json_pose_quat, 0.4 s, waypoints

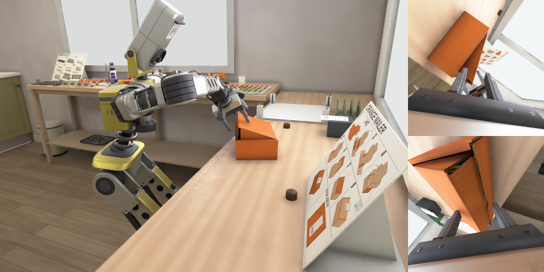R 431 -32 115, 41 41 -81, -90 2 -44, 72. L 452 126 124, 41 -87 -26, 41 -8 91, 40. Base. Camera 443 -1181 466, -12 94 -33, 99 12 -4
{"right": {"position": [0.431, -0.032, 0.115], "rotation": [0.306, -0.699, 0.647, -0.013], "gripper": 0.072}, "left": {"position": [0.452, 0.126, 0.124], "rotation": [0.606, 0.735, 0.304, 0.026], "gripper": 0.040}, "base": [0.000, 0.000, 0.000]}

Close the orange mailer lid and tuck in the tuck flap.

{"right": {"position": [0.417, -0.031, 0.103], "rotation": [0.212, -0.693, 0.684, 0.088], "gripper": 0.080}, "left": {"position": [0.449, 0.134, 0.125], "rotation": [0.606, 0.735, 0.304, 0.024]}}
